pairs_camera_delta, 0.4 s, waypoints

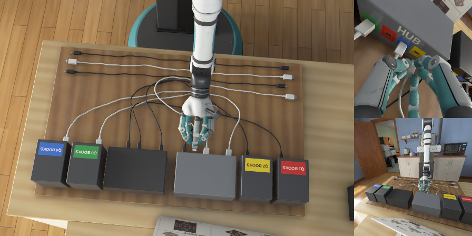R 60 71 1393, -7 94 32, -93 -18 33, 21, tips 0 -18 147, 17 -6 146, 10 14 146, -10 17 147, -18 -9 148. Base. Camera 1412, 0 -31 -95

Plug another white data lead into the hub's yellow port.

position x=+1 y=+3 z=-2 rotation rx=+0.0 ry=-0.3 rz=-0.7 grip=-1 thumb thumb_x=+0 thumb_y=+0 thumb_z=+0 index index_x=+0 index_y=+0 index_z=+0 middle middle_x=+0 middle_y=+0 middle_z=+0 ring ring_x=-3 ring_y=-31 ring_z=-15 little little_x=+16 little_y=+28 little_z=-16
